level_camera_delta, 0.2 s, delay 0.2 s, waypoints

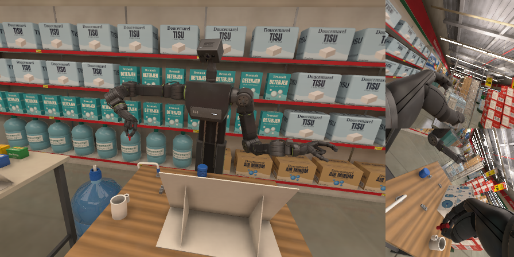R -291 301 816, -4 95 -32, 96 -5 -27, 5, tips 13 28 104, 20 47 105, 6 45 105, -8 35 48, -18 34 43. L 592 302 683, 61 17 -77, -74 48 -48, 60, tips 13 -3 105, 20 -76 105, 6 -76 106, -8 -34 55, -17 -32 50. Base. Camera 574, 1 30 95, 100 -5 0

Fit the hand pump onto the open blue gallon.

R382535516502529498495t502512496i499494497m499495497r500500501l501499501 L500500500500500500501t500500500i500500500m500501500r500500500l500499500 B500501500
